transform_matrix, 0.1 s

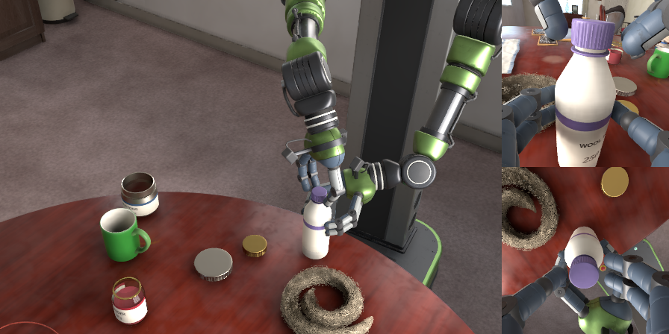R 519 51 171, -1 -1 -100, -49 -87 1, 39, tips 0 -29 146, 12 28 147, -12 27 147. L 513 52 95, 93 -30 -21, -30 -95 0, 47, tips 0 31 144, 12 -34 147, -12 -34 147. Camera 1340 385 950, -66 -40 -63, -51 86 0
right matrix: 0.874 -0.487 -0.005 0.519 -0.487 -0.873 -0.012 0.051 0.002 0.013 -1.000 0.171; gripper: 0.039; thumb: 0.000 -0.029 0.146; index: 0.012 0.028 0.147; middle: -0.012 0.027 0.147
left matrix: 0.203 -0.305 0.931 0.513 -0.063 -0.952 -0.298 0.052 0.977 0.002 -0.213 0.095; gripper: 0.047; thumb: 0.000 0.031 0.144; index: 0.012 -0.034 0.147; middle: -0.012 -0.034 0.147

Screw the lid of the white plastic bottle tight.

right matrix: 0.978 -0.211 -0.001 0.520 -0.211 -0.978 0.000 0.052 -0.001 0.001 -1.000 0.172; index: 0.012 0.027 0.147; middle: -0.012 0.028 0.147
left matrix: 0.204 -0.305 0.930 0.514 -0.063 -0.953 -0.298 0.052 0.977 0.002 -0.213 0.095; gripper: 0.032; thumb: 0.000 0.000 0.134; index: 0.012 -0.006 0.139; middle: -0.012 -0.005 0.138
